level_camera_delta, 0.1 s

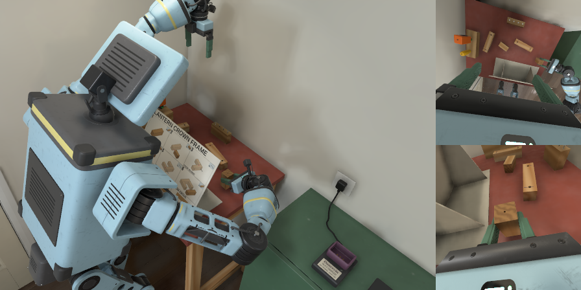R 124 1012 976, -57 50 65, 75 0 66, 37. L -31 554 1226, 3 100 3, 68 0 -74, 110. Base. Camera 1072, 5 65 76, 100 -8 0

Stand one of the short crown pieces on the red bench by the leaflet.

R500511500499499500490 L500500500
